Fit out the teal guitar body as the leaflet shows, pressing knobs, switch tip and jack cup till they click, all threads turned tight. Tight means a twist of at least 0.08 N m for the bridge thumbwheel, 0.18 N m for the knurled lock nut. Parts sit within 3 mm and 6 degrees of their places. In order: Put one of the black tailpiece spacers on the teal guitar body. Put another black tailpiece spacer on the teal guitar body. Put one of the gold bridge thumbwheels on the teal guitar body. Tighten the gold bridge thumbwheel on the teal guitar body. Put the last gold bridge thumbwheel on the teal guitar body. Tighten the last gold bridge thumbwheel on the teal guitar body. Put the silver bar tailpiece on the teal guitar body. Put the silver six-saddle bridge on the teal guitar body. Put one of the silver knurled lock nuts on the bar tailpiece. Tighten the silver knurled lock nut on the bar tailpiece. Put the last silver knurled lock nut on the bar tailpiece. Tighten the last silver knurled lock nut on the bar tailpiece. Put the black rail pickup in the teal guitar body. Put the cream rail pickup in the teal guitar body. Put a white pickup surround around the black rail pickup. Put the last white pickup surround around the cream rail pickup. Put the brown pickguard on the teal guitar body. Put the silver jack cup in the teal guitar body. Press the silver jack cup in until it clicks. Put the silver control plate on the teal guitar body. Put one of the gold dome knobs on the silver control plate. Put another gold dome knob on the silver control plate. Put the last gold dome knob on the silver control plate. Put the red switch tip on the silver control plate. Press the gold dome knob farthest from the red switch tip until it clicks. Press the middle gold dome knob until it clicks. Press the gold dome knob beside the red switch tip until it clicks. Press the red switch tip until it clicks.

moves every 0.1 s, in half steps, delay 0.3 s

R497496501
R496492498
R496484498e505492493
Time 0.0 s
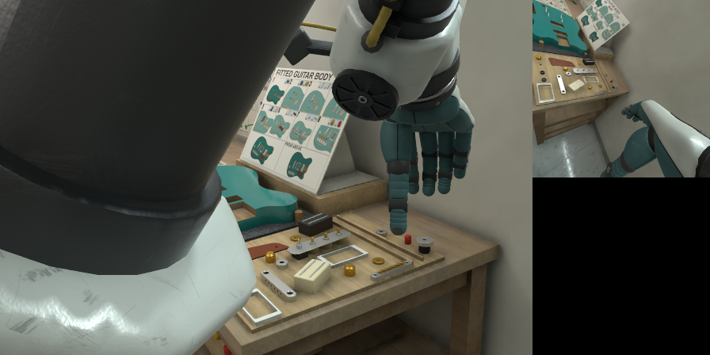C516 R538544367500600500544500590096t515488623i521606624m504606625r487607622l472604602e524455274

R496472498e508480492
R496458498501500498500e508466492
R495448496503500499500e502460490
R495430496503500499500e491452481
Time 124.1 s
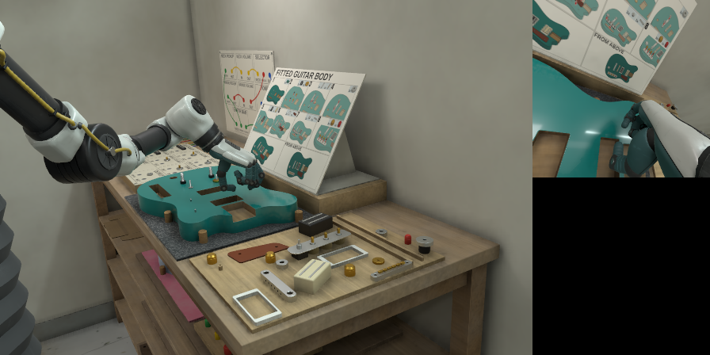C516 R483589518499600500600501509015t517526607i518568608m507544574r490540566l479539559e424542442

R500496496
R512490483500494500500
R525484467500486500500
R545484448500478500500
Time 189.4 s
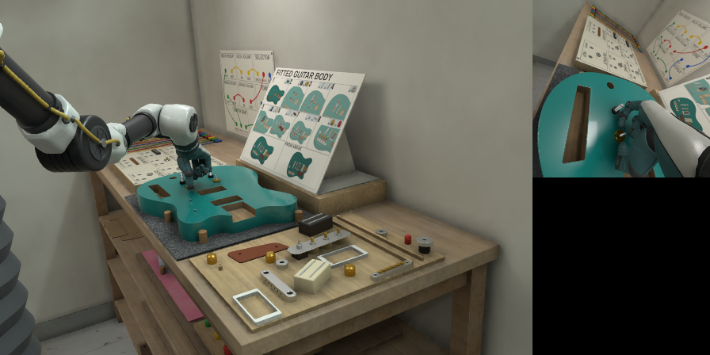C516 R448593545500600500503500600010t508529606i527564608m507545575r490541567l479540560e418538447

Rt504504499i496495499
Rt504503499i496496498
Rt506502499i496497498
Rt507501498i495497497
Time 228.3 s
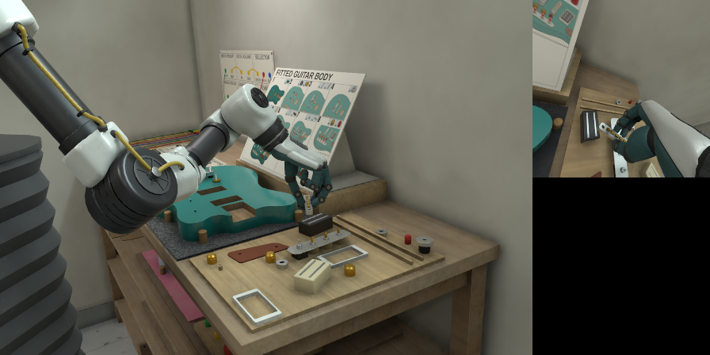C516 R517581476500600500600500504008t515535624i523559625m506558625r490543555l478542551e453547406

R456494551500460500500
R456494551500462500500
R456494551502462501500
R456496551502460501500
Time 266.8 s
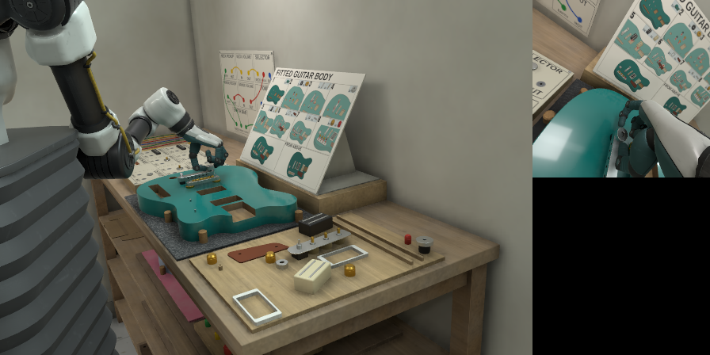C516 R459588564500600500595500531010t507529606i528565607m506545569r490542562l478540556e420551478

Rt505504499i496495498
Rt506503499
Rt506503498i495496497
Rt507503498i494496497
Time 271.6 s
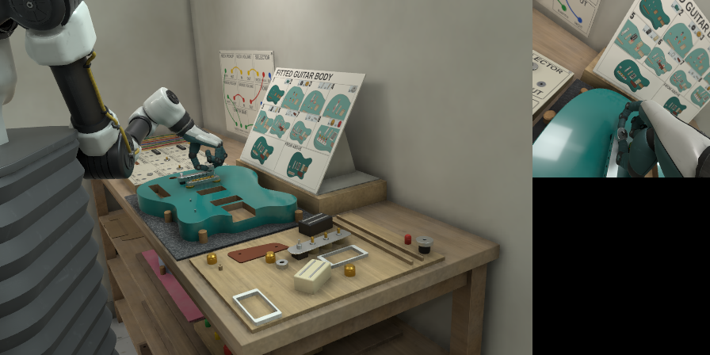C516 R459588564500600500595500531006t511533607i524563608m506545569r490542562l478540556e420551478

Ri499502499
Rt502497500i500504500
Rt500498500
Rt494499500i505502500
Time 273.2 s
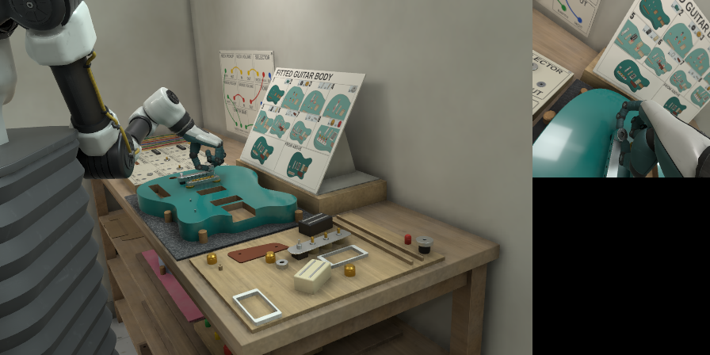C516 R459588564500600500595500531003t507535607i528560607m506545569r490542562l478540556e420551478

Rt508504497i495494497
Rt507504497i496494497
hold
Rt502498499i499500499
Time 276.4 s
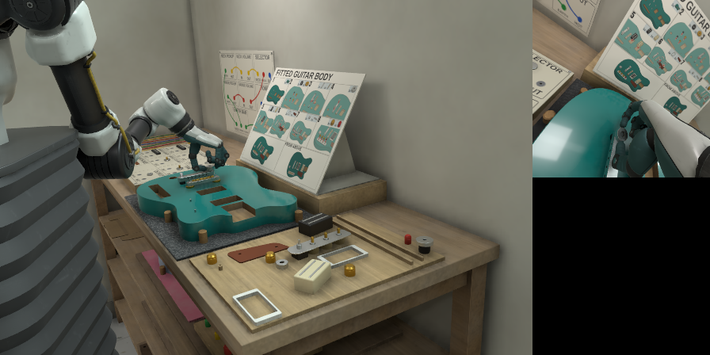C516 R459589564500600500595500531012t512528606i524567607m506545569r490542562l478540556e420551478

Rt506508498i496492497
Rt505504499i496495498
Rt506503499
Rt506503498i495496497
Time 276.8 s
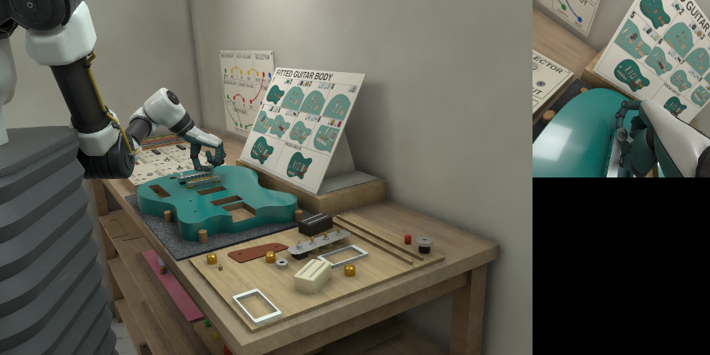C516 R459589564500600500595500531003t506535606i529559607m506545569r490542562l478540556e420551478

Rt507503498i495496497
Rt507503497i494496497
Rt508503497i494495497
Rt508504497i495494497
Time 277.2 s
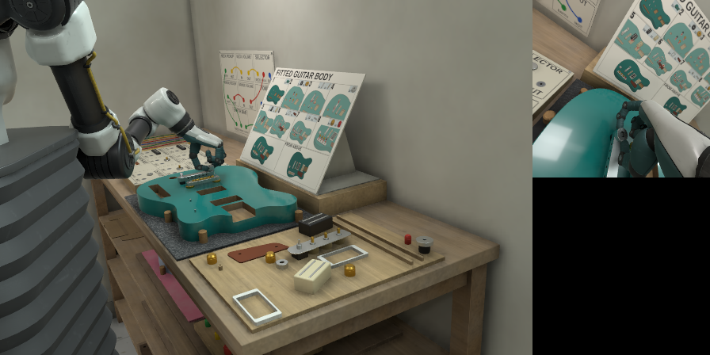C516 R459589564500600500595500531003t508534607i527560607m506545569r490542562l478540556e420551478

Rt507504497
Ri499493497
Rt502498499i499501499
Rt502497499i499504499
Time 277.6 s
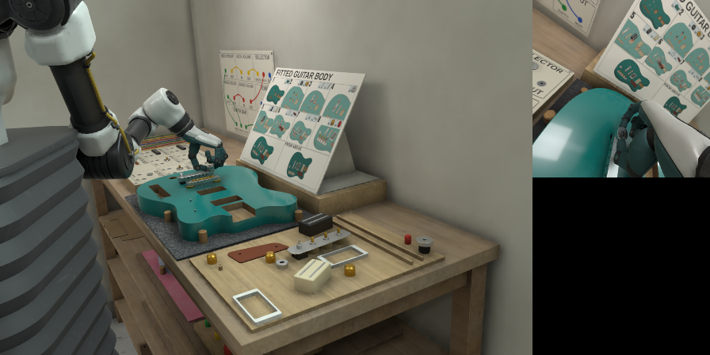C516 R459589564500600500595500531007t516532607i519564608m506545569r490542562l478540556e420551478

Rt500497500
Rt495498500i504503500
Rt489500500i509499500
Rt487502500i512496500
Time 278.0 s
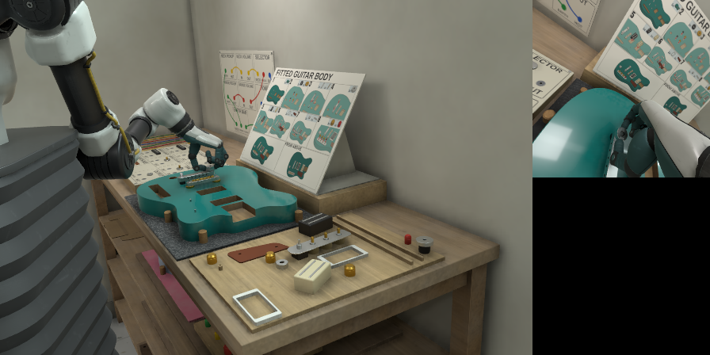C516 R459589564500600500595500531010t518530606i518565607m506545569r490542562l478540556e420551478

Rt490504500i508495500
Rt497505500i503494500
Rt502507499i498493499
Rt505508499i496492498
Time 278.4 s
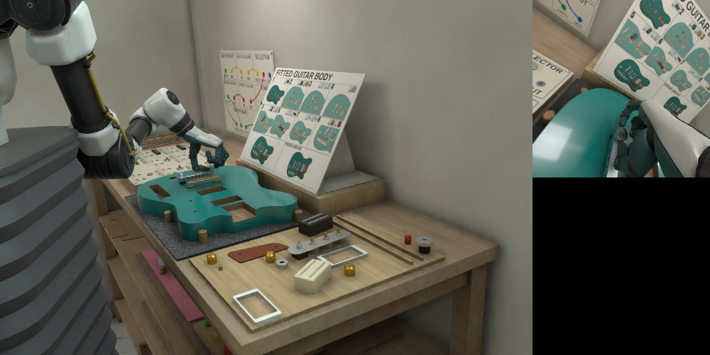C516 R459589564500600500595500531012t509529606i526566607m506545569r490542562l478540556e420551478

Rt505506499
Rt505504499i496496498
Rt506503498
Rt507503498i495496497
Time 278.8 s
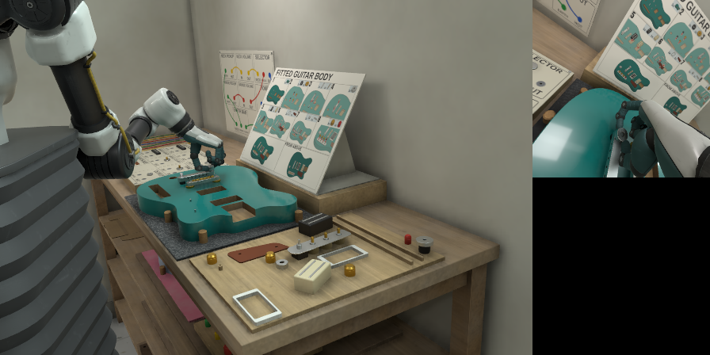C516 R459589564500600500595500531002t506535606i528559607m506545569r490542562l478540556e420551478

Rt508503498i495496497
Rt508503498i494496497
Rt508504497i494495497
Rt507504497
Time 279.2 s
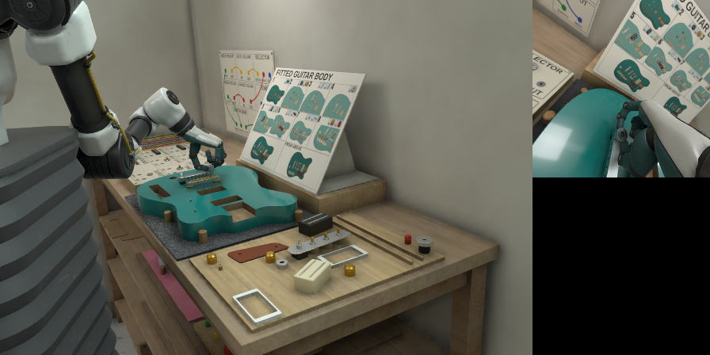C516 R459588564500600500595500531004t509534607i526561608m506545569r490542562l478540556e420551478

Rt506505497
Rt503498499i499500499
Rt502497499i499503499
Rt501497500i499504500
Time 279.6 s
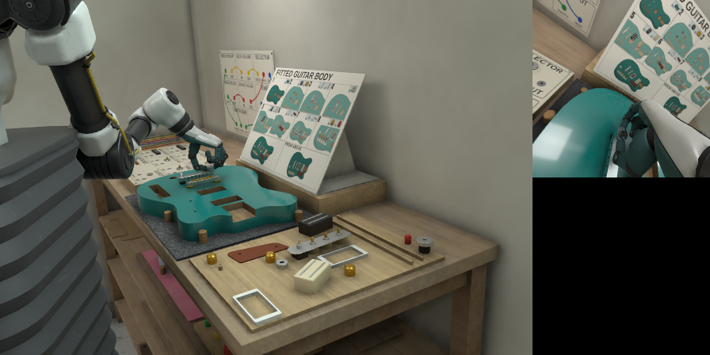C516 R459589564500600500595500531007t516532607i519563608m506545569r490542562l478540556e420551478

Rt497498500i502503500
Rt492500500i508501500
Rt487502500i511497500
Rt488503500i510496500
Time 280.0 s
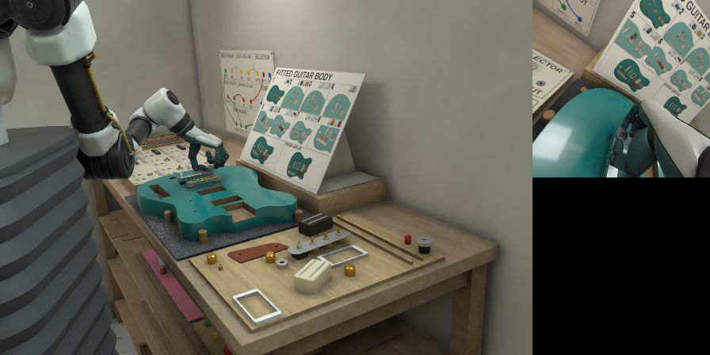C516 R459589564500600500595500531012t519528606i517566607m506545569r490542562l478540556e420551478

Rt494504500i505495500
Rt500506499i500493498
Rt504508499i496492498
Rt506506499i496493498
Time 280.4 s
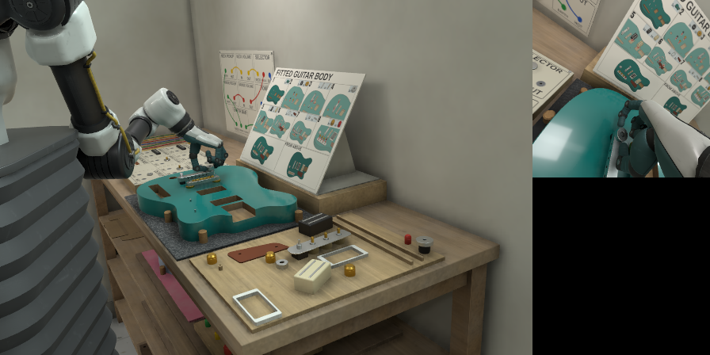C516 R459589564500600500595500531010t507530606i528565607m506545569r490542562l478540556e420551478

Ri496495498
Rt506504499i496496498
Rt506503498i495496497
Rt507503497i495496497
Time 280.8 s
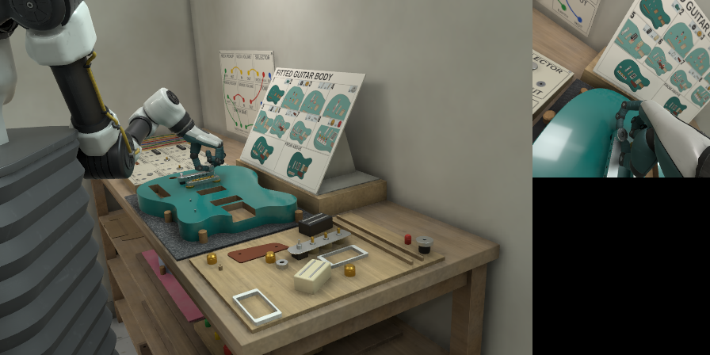C516 R459588564500600500595500531002t507535607i528559607m506545569r490542562l478540556e420551478

Rt508503497i495496497
Rt508504497i494495497
Rt508504497
Ri497494497
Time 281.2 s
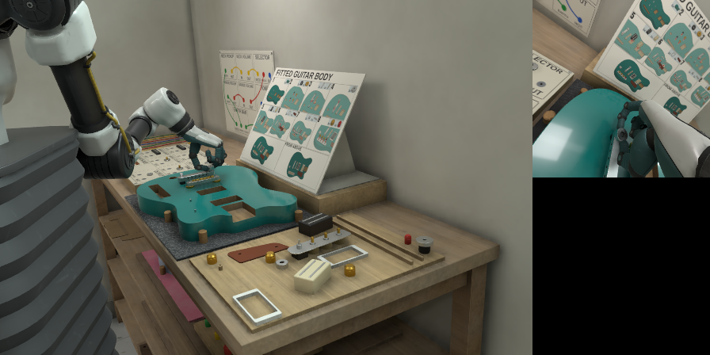C516 R459588564500600500595500531005t509533607i525561608m506545569r490542562l478540556e420551478

Rt503498499i498499499
Rt502498499i499502499
Rt502497500i499504500
Rt499498500i500504500
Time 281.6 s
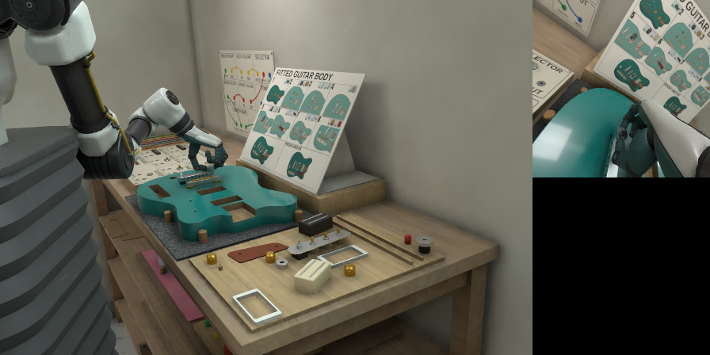C516 R459589564500600500595500531008t517531607i519563608m506545569r490542562l478540556e420551478

Rt494499500i505502500
Rt489501500i510498500
Rt487503500i512495500
Rt491504500
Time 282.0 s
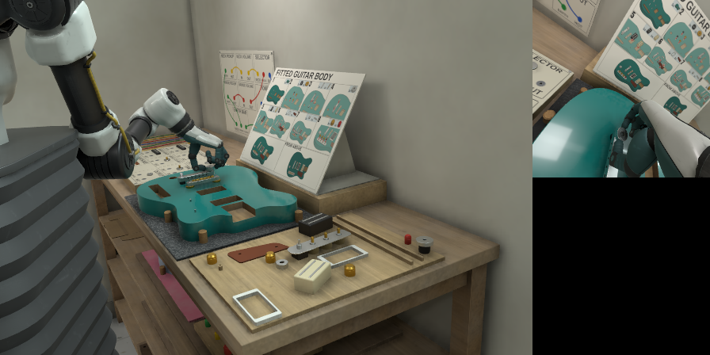C516 R459589564500600500595500531013t518528606i518567607m506545569r490542562l478540556e420551478

Rt498505499i502494499
Rt504507499i497493498
Rt505508499i495492498
Rt505505499
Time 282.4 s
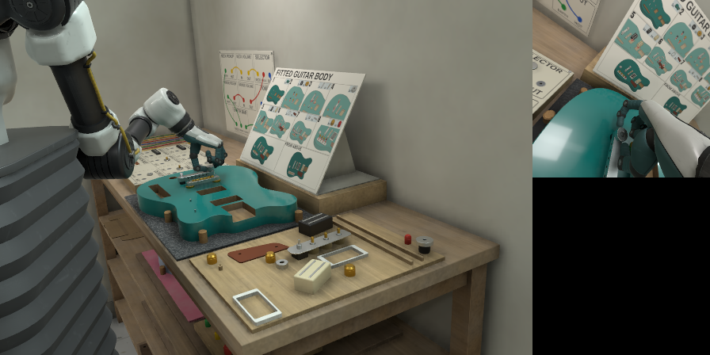C516 R459589564500600500595500531008t505531606i530563607m506545569r490542562l478540556e420551478

Rt505504499i496496498
Rt506503498i495496497
Rt507503498i495496497
Rt508503498i495496497
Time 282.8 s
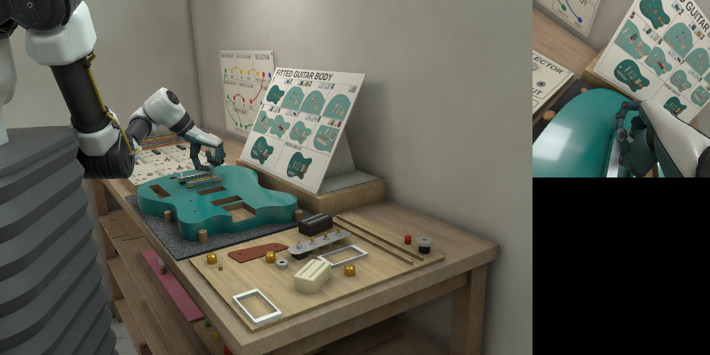C516 R459588564500600500595500531002t507535607i528559607m506545569r490542562l478540556e420551478

Rt508503497i495495497
Rt508504497i495495497
Rt507504497i496494497
hold
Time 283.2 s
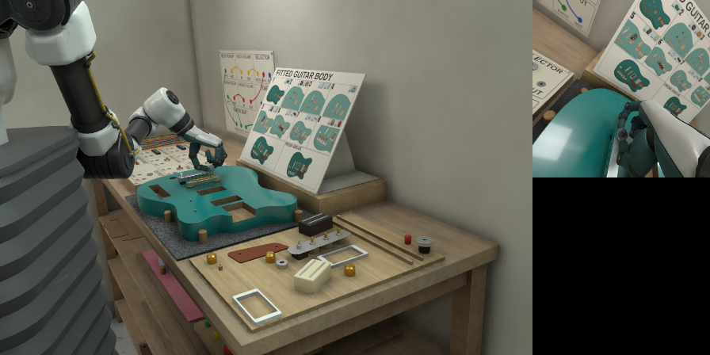C516 R459588564500600500595500531005t511533607i525562608m506545569r490542562l478540556e420551478

Rt502498499i498501499
Rt502497499i499504499
Rt501497500
Rt496498500i503503500
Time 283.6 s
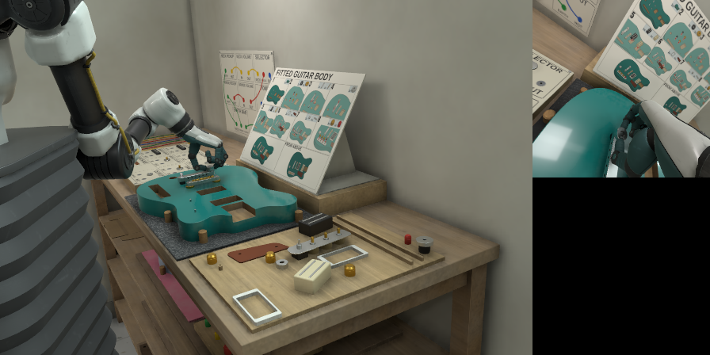C516 R459589564500600500595500531008t517531607i518563608m506545569r490542562l478540556e420551478

Rt490500500i508500500
Rt487502500i512496500
Rt489503500i510495500
Rt495505500i504494500
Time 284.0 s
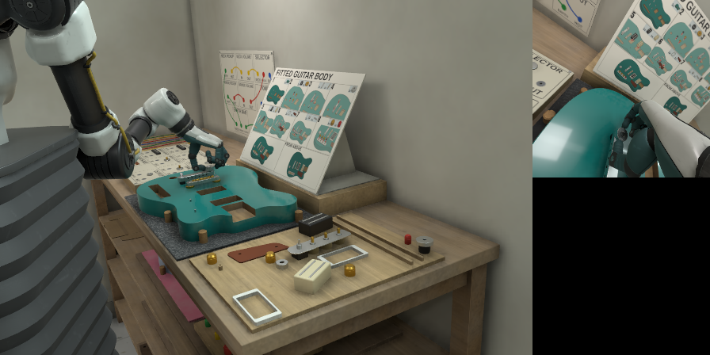C516 R459589564500600500595500531013t517528606i519567607m506545569r490542562l478540556e420551478

Rt501507499i498493499
Rt505508499i495492498
Rt506506499
hold
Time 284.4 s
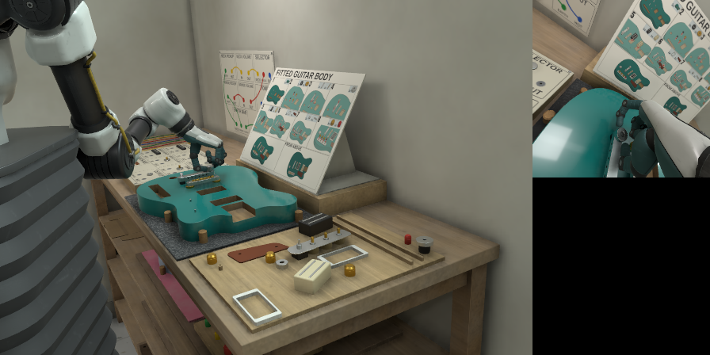C516 R459589564500600500595500531008t504531606i530562607m506545569r490542562l478540556e420551478

Rt506503498i496496497
Rt507503498i495496497
Rt508503498i495496497
Rt508503498i494496497
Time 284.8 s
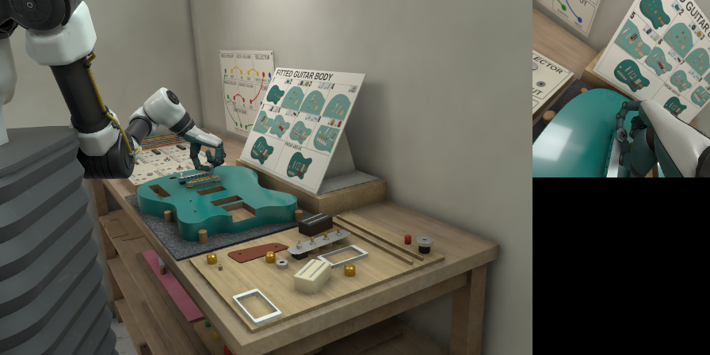C516 R459588564500600500595500531002t507535607i528560608m506545569r490542562l478540556e420551478

Rt508503497i495495497
Rt507504497i495494497
Rt506505497
Rt503498499i498499499
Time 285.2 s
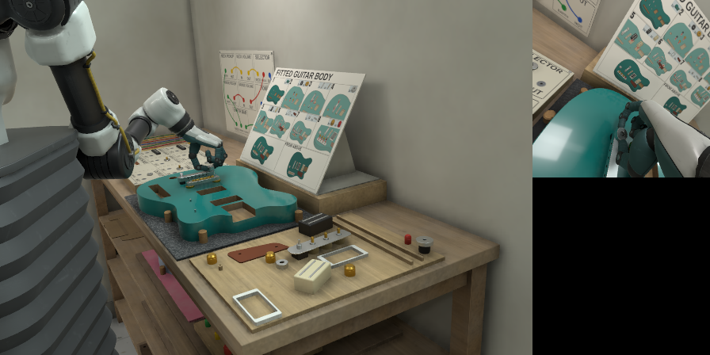C516 R459589564500600500595500531006t512533607i523563608m506545569r490542562l478540556e420551478

Rt502498499i499503499
Rt502497500i500505500
Rt498498500i501504500
Rt493499500i506501500
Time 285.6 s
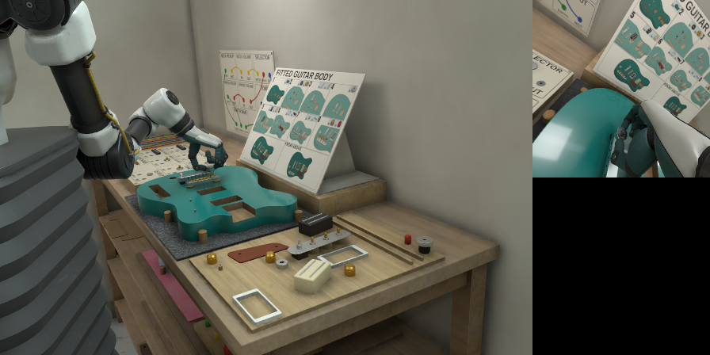C516 R459589564500600500595500531009t518530607i518563607m506545569r490542562l478540556e420551478

Rt488501500i511497500
Rt487503500i511495500
Rt492504500i506495500
Rt499506500i501494499
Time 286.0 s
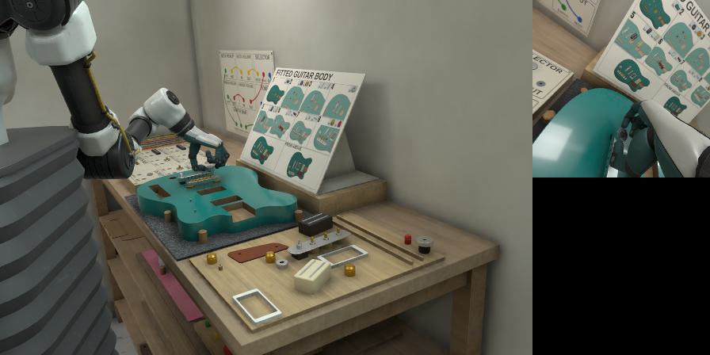C516 R459589564500600500595500531013t516528606i520568607m506545569r490542562l478540556e420551478

Rt504508499i496492498
Rt506508498i496492497
Rt505504499i496495498
Rt505504498
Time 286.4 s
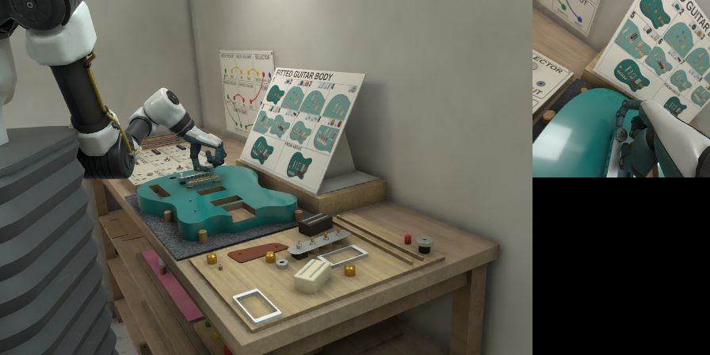C516 R459589564500600500595500531004t505533607i529561607m506545569r490542562l478540556e420551478

Rt506503498i495496498
Rt507503497i495496497
Rt508503497i494496497
Rt508503497i494495497
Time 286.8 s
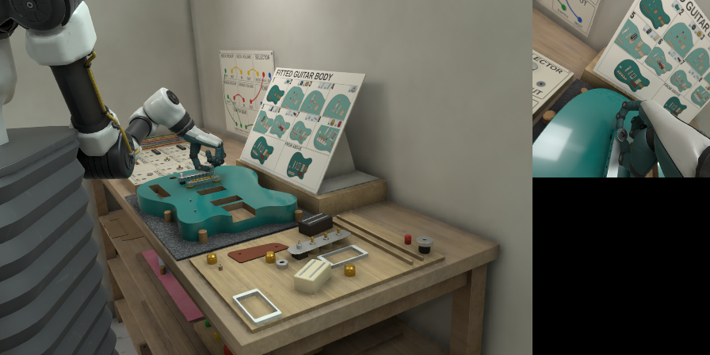C516 R459589564500600500595500531003t507534607i528560607m506545569r490542562l478540556e420551478

Rt508504497i495494497
Rt506504497
Rt505505497
Rt502498499i499501499
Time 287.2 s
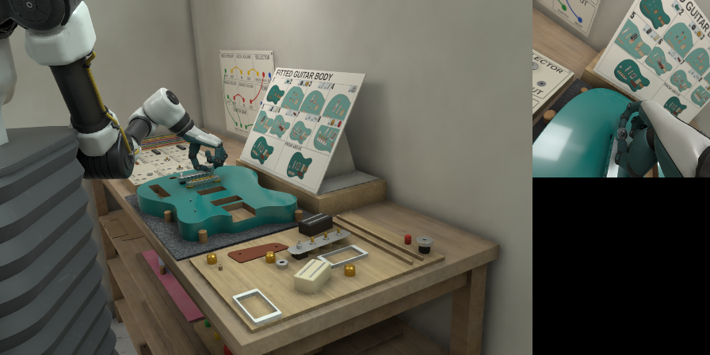C516 R459589564500600500595500531007t514533607i520564608m506545569r490542562l478540556e420551478

Rt502497499i499504499
Rt500497500
Rt495499500i504503500
Rt489501500i509499500
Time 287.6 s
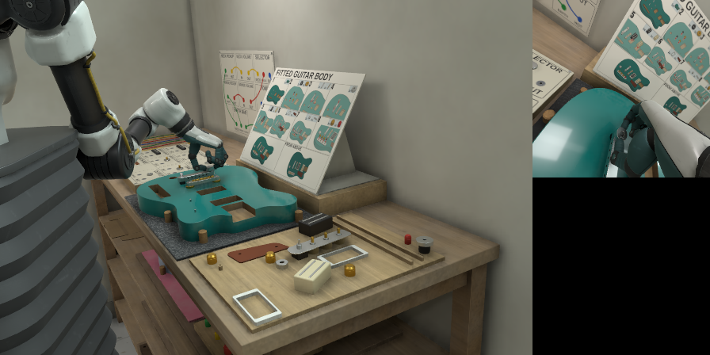C516 R459589564500600500595500531009t518530606i518564607m506545569r490542562l478540556e420551478

Rt487502500i512496500
Rt490504500i509495500
Rt497505500i503494500
Rt503507499i498493499
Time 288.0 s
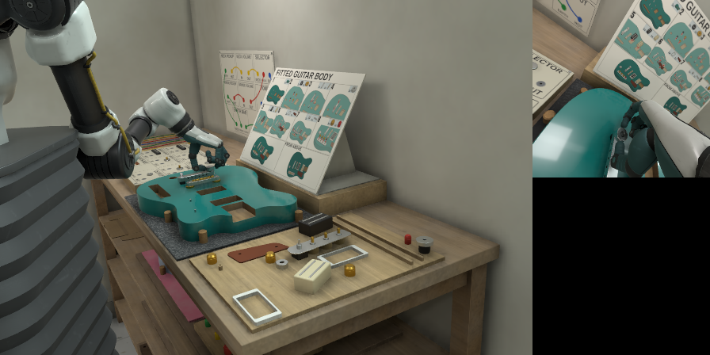C516 R459589564500600500595500531012t514528606i522567607m506545569r490542562l478540556e420551478

Rt505508499i495492498
Rt505505499
Rt505504499
Rt506503498i496496497
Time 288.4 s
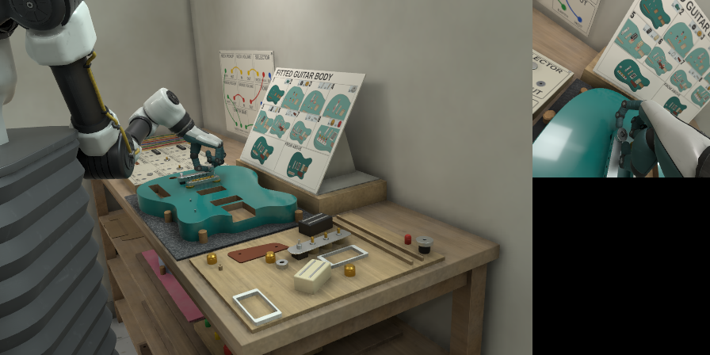C516 R459589564500600500595500531003t506534606i529560607m506545569r490542562l478540556e420551478

Rt507503498i495496497
Rt508503498i494496497
Rt508503497i494496497
Rt508504497i495495497
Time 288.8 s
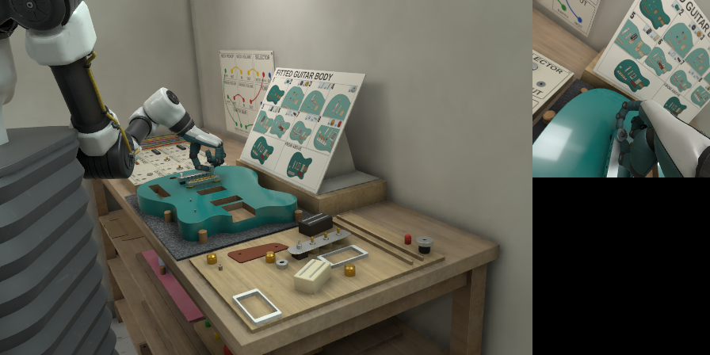C516 R459588564500600500595500531003t508534607i528560608m506545569r490542562l478540556e420551478

Rt507504497i496494497
hold
Rt503498499i499500499
Rt502497499i499503499
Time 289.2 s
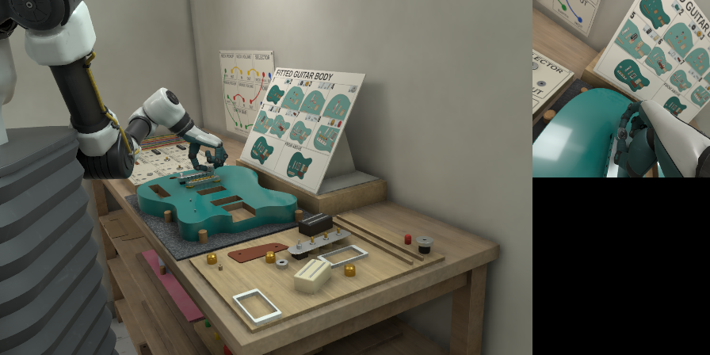C516 R459589564500600500595500531007t514533607i521564608m506545569r490542562l478540556e420551478

Rt501497499i499504499
Rt498498500i502503500
R498498499t492500500i507501500
Rt487502500i511497500
